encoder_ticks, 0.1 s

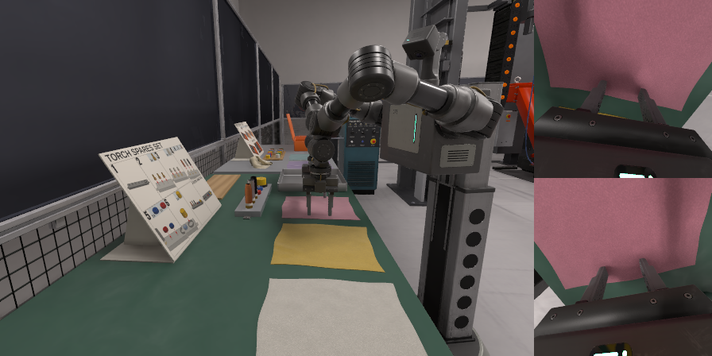R joints 107 4 -117 108 -60 9 -65, 449 -43 19, -1 1 -100, 98 -22 -1, 56. L joints 111 16 -126 110 -56 9 77, 488 151 19, 0 0 -100, -98 22 0, 56. Torso joints 677. Base. Camera 731 1042 349, -8 -97 -23, -100 9 -3
3267,2088,722,3276,1360,2151,1311,56,3308,2235,619,3297,1409,2152,2929,56,677,0,0,2048

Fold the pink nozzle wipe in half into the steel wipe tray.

3263,2087,721,3275,1361,2147,1311,56,3304,2234,618,3295,1410,2149,2928,56,677,0,0,2048
